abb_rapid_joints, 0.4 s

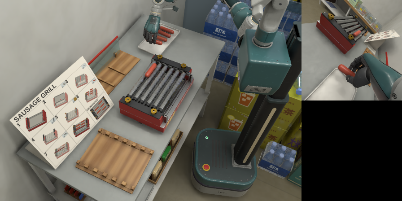R joints 104 67 -117 82 -46 65 100, 523 -316 100, 1 -1 -100, 17 99 0, 17, tips 16 32 124, 21 63 125, 4 63 124, -13 61 122, -28 61 110. Torso joints 623. Base. Camera 382 955 1196, 8 -61 -79, -99 -13 1
MoveAbsJ [103.7,66.7,-117.1,82.5,-45.7,64.7,100.3], vmax, fine, tool0;
g_MoveTo 16.8;
Set_thumb [15.8,31.6,124.4];
Set_index [21.0,63.4,125.4];
Set_middle [3.6,63.4,124.2];
Set_ring [-12.7,61.0,121.8];
Set_little [-28.0,60.5,109.5];
Set_torso [623.4];
Set_base [0.0,0.0,0.0];

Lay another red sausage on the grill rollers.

MoveAbsJ [107.2,54.6,-114.8,84.5,-42.3,73.2,95.9], vmax, fine, tool0;
g_MoveTo 2.3;
Set_thumb [15.1,42.7,121.3];
Set_index [20.8,56.8,123.5];
Set_middle [3.7,62.2,123.9];
Set_ring [-11.9,58.3,121.0];
Set_base [-0.1,-0.1,0.0];
